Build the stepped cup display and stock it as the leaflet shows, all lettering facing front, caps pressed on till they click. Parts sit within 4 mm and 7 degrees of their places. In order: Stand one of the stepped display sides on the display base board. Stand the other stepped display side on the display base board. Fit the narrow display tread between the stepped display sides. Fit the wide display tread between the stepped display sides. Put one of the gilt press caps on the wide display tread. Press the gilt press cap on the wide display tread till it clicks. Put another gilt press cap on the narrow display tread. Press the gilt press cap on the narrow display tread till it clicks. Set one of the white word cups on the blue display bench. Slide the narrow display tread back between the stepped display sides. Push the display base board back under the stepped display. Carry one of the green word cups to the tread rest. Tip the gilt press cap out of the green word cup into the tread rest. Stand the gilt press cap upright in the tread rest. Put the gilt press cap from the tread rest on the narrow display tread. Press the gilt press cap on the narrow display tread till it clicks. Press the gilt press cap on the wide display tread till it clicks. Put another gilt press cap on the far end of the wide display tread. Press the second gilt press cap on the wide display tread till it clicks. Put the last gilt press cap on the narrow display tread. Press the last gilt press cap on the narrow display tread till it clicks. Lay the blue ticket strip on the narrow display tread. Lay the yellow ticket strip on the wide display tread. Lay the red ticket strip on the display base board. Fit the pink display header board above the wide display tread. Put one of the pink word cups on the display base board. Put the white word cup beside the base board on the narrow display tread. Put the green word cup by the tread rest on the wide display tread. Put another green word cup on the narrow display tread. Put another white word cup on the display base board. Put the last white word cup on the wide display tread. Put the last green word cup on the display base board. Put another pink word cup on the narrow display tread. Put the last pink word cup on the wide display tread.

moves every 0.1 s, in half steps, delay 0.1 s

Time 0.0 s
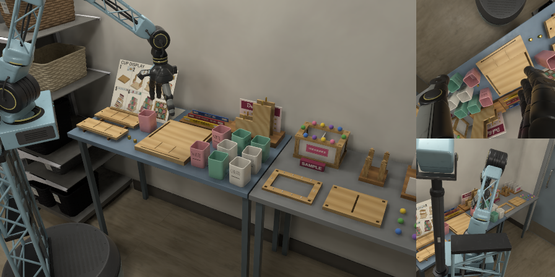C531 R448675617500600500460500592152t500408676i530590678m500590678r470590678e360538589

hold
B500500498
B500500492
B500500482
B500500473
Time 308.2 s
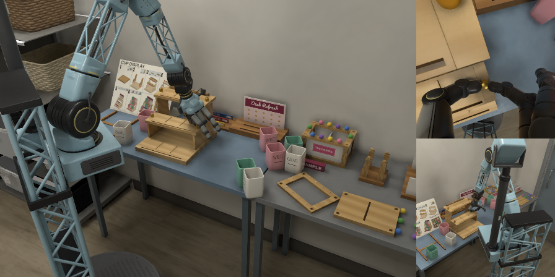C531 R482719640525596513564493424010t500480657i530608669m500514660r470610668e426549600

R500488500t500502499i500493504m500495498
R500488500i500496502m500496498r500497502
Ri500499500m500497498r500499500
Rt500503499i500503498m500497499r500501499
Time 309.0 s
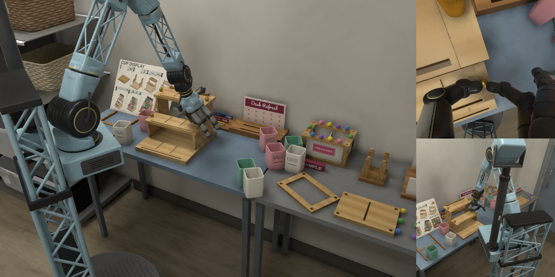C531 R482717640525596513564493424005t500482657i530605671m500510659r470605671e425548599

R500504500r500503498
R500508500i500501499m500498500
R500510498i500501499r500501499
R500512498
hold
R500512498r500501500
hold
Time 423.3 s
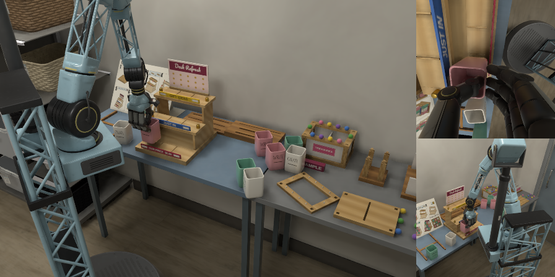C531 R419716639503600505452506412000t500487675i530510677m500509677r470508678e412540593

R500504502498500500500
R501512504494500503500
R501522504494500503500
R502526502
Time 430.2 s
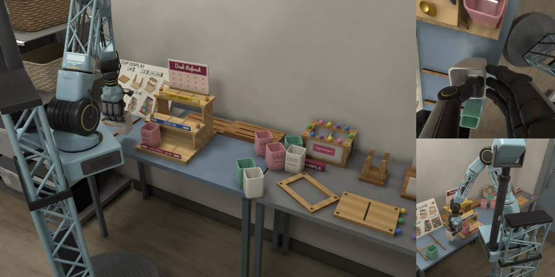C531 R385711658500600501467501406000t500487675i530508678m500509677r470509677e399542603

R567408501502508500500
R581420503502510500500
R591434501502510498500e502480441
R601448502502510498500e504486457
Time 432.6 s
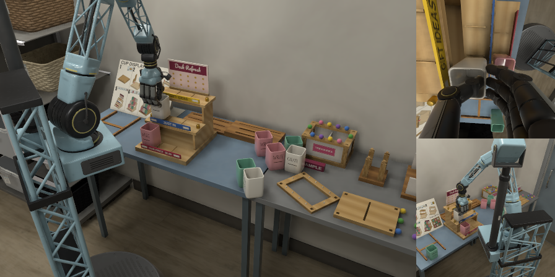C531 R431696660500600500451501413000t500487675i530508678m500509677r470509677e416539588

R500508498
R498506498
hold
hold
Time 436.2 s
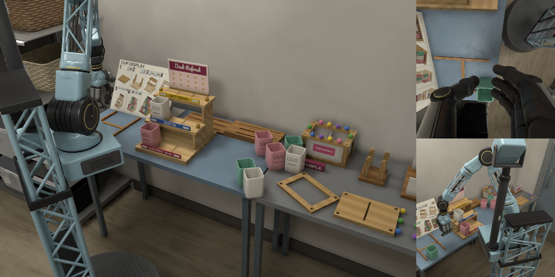C531 R359703675500600500450500414025t500475676i530523678m500523678r470523678e388544609

R396534521
R396536521
R410536519
R429536514
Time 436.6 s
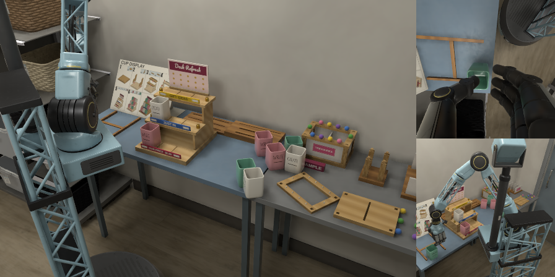C531 R340710679500600500450500414025t500475676i530523678m500523678r470523678e380550618

R459536508e463526527
R484536502
R498530500
R502518500
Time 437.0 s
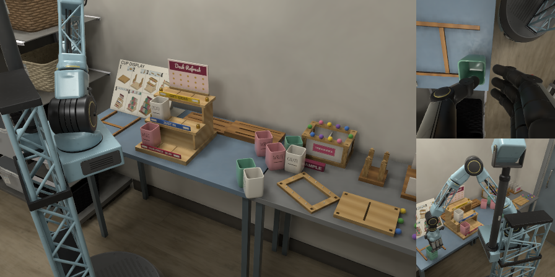C531 R332717681500600500450500414025t500475676i530523678m500523678r470523678e372556624

R502508498
R500502498
hold
R502498500500502500500
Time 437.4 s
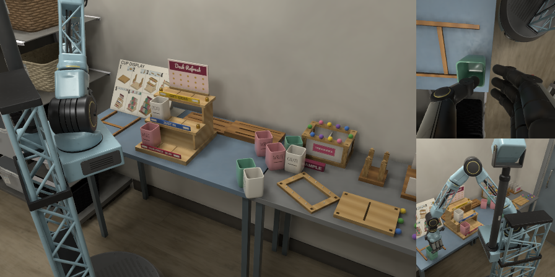C531 R332719681500600500450500414025t500475676i530523678m500523678r470523678e371557626

hold
R500500500t500501500m500499500r500499500
R500514500t500504500i500496500m500496500r500495500
R502534500t500505500i500495500m500495500
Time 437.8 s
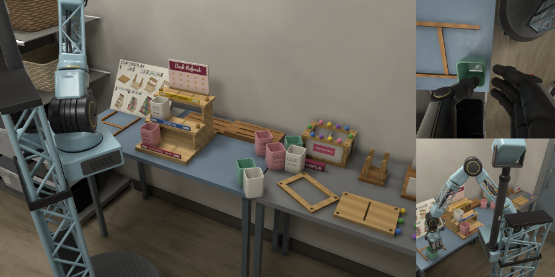C531 R332719681500600500449500414024t500475676i530523678m500522678r470523678e371557626

R502544502t500505500m500495500r500495500
R502540500t500505500i500495500m500495500r500494500
R500528500t500505500i500495500m500495500r500495500
R500516498t500505500i500495500m500495500r500494500
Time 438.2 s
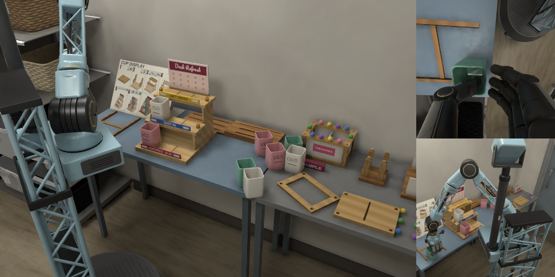C531 R333728681500600500449500414011t500481676i530516678m500516678r470515678e369562631

R500508500t500505500i500495500m500495500r500494500
Rt500505500i500495500m500495500r500494500
Rt500500499i500495500m500494500r500494500
Rt500499500i500495500r500499500
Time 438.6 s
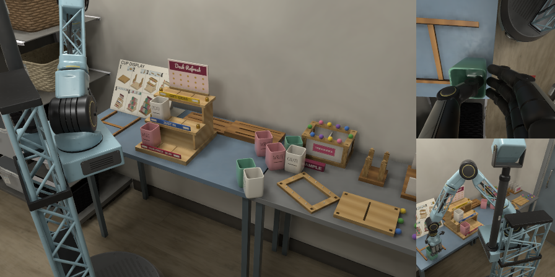C531 R333729681500600500449500414002t500485676i530511678m500511678r470510679e369563632

Rt500507497i500498499m500497498r500496498
Rt500518493i500494497m500494497r500492496
Rt500526487i500490494m500490494r500487494
Rt500525487i500489494m500488494r500487494
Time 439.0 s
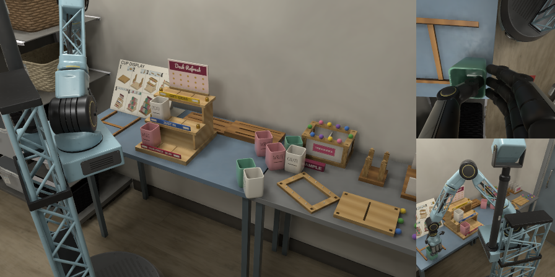C531 R333729681500600500449500414000t500486675i530509678m500509678r470509678e369563632

Ri500488494
R500486500r500486494
R500468500
R500454498
R502450498
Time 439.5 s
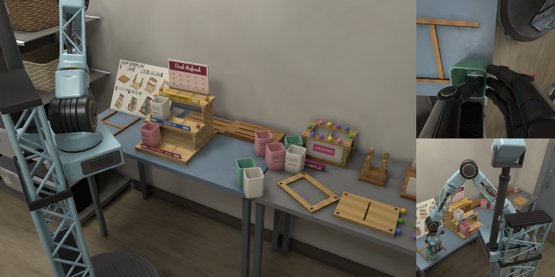C531 R332727681500600500449500414000t500487675i530509677m500509678r470508678e370561630

R510440501
R524426501
R544416498502500498500e530450443
R564416497502498498500e536450438
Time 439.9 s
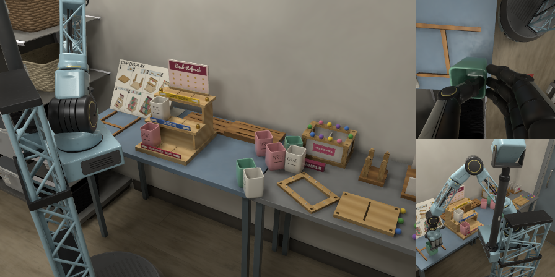C531 R335714681500600500449500414000t500487675i530509677m500509678r470508678e375554623

R577422499e544456439
R587428500
R593434499
R595438499502500498500
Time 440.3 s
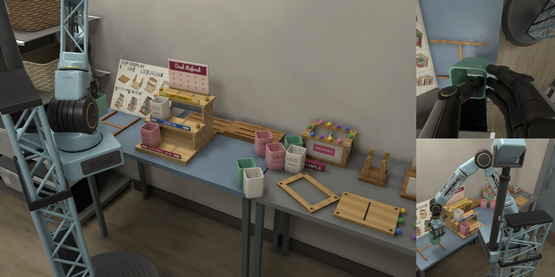C531 R350698681500600501450501414000t500487675i530509677m500509678r470508678e384544610

R597442499
R599446498502498498500
R601448500
R601450500
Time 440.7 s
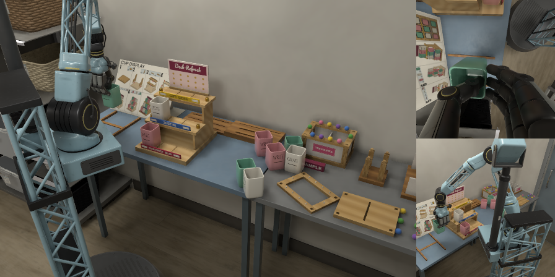C531 R370686680501600502450502413000t500487675i530509677m500509678r470508678e392538598

R601452498e518484457
R601452498502500498500
R601452498
R601452498
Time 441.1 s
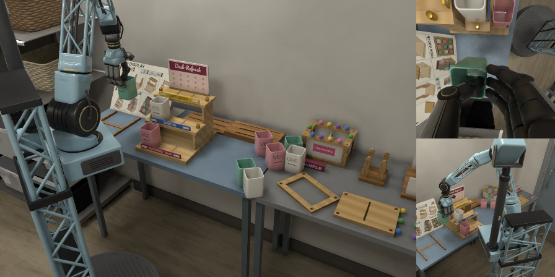C531 R391676680501600503451503413000t500487675i530509677m500509678r470508678e397535589

R603452500502498498500
R603454498
R603456498
R605460498502500498500
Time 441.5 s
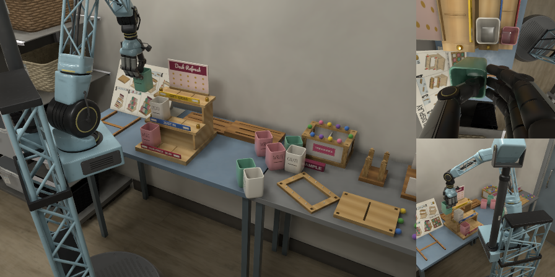C531 R412666680502600504452504413000t500487675i530509677m500509678r470508678e402533582

R605466500
R603472498
R585490498
R556512498
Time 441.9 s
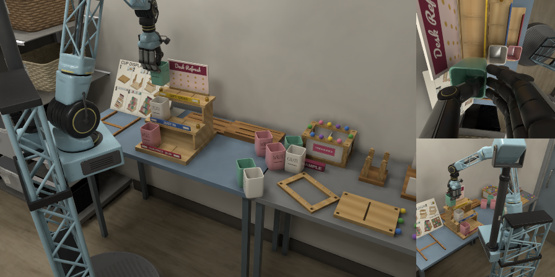C531 R437659680502600504452505413000t500487675i530509677m500509678r470508678e409534580

R526526498502498498500
R508528501
R500524500
R500516498e497502508
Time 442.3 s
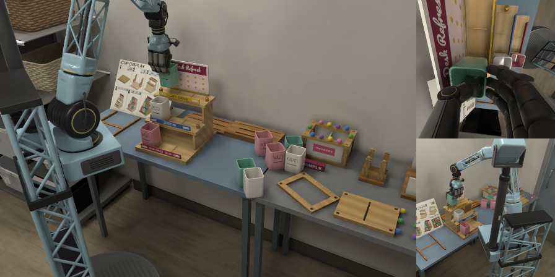C531 R442664680503600504452505412000t500487675i530509677m500509678r470508678e412536583

R500508498e495500505
R498504498
hold
hold
